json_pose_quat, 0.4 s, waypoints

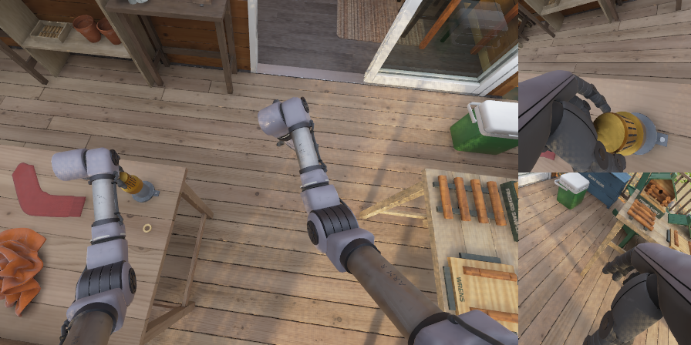R 579 -202 973, 10 6 -99, -25 -96 -8, 96, tips 15 -12 123, 26 105 124, 5 106 125, -16 106 122, -40 102 103. L 561 417 958, -28 -14 -95, -85 -43 31, 37, tips 15 -11 124, 24 -82 126, 5 -43 74, -11 -40 65, -27 -37 59. Base. Camera 215 -9 1717, 36 -6 -93, -16 -99 0
{"right": {"position": [0.579, -0.202, 0.973], "rotation": [0.034, -0.990, 0.130, -0.045], "gripper": 0.096, "thumb": [0.015, -0.012, 0.123], "index": [0.026, 0.105, 0.124], "middle": [0.005, 0.106, 0.125], "ring": [-0.016, 0.106, 0.122], "little": [-0.040, 0.102, 0.103]}, "left": {"position": [0.561, 0.417, 0.958], "rotation": [0.135, 0.840, -0.518, -0.082], "gripper": 0.037, "thumb": [0.015, -0.011, 0.124], "index": [0.024, -0.082, 0.126], "middle": [0.005, -0.043, 0.074], "ring": [-0.011, -0.040, 0.065], "little": [-0.027, -0.037, 0.059]}, "base": [0.000, 0.000, 0.000]}

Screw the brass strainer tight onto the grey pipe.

{"right": {"position": [0.579, -0.202, 0.974]}, "left": {"position": [0.557, 0.416, 0.957], "rotation": [0.159, 0.985, -0.069, -0.012], "index": [0.023, -0.082, 0.126], "ring": [-0.011, -0.040, 0.066]}}
